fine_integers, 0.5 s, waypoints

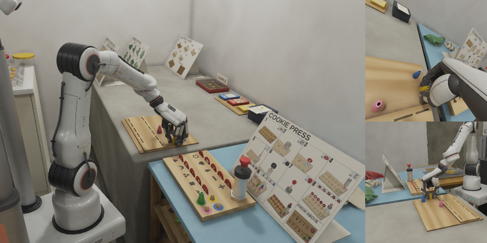R 567 107 854, 0 0 -100, 65 -76 0, 11, tips 21 49 176, 34 81 178, 9 82 178, -14 57 85, -30 57 76. Base. Camera -196 -792 1520, 60 67 -44, 76 -65 6
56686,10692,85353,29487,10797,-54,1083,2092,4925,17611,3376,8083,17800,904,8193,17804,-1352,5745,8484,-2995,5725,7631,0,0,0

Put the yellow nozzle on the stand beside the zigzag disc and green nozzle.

56645,10689,88058,29490,10807,-41,0,2293,6628,17111,3176,7084,17500,854,7488,17396,-1432,5933,8019,-3033,5884,7219,8,-1,-1
